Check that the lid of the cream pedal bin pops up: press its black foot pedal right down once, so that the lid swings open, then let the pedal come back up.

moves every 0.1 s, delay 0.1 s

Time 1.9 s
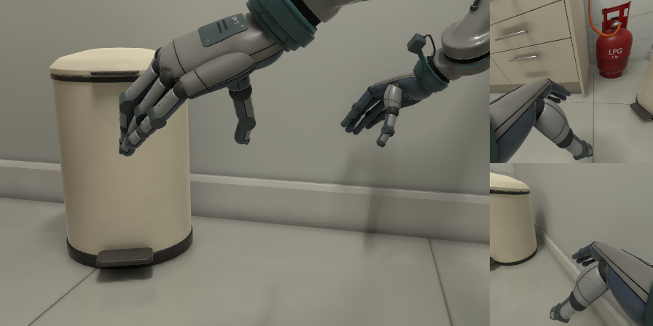C515 R556546467450586488466494594093t515490622i521603619m504605623r487605619l472601598e638437442 L488527367481589541596508526093t515510622i521397619m504395623r487394619l472398598e567415353

hold
Lt507496501i500497499m500499500
Lt534477501i501491496m500490498r500496499
Lt556447489i503477487m500481494r498486493l497496497
Lt552422469i505470479m500465482r497476485l494491493
Lt516413455i504474478m500469481r496470477l491485487
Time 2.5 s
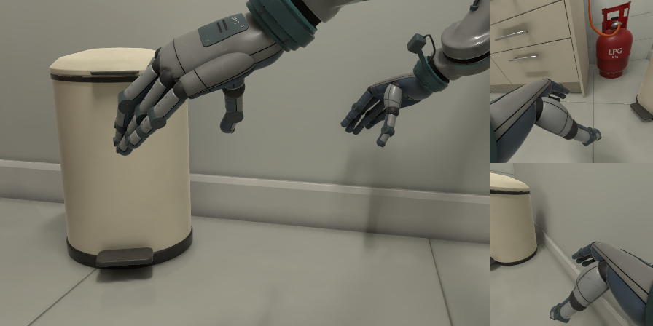C515 R556546467450586488466494594093t515490622i521603619m504605623r487605619l472601598e638437442 L488527367481589541596508526082t561477620i523381611m504381619r486386616l470396597e567415353

Lt489435461i503485485r497478480l491485485
Lt478463478i501497497m501490491r498493493l495494493
Lt485487493i499505506r499498498l498498498
Lt493505504i493527521m500516512r500507507l500502502
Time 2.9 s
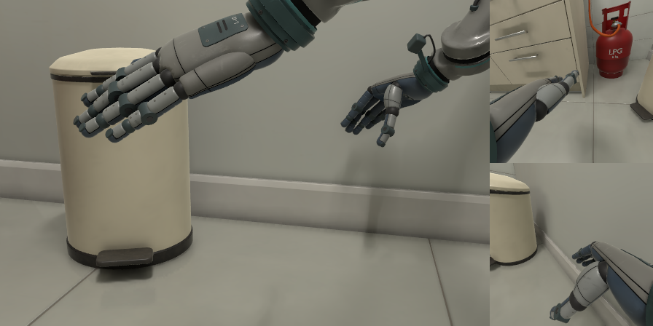C515 R556546467450586488466494594093t515490622i521603619m504605623r487605619l472601598e638437442 L488527367481589541596508526026t560399575i526363596m505353600r483362597l461382584e567415353

Lt492521511i491556527m499567522r502545522l501515511
Lt483536511i493574518m500596502r506589508l509556516
Lt472544502i498559506m502588473r508594476l516576496
Lt472535496i500533498m504549466r506562464l516565478
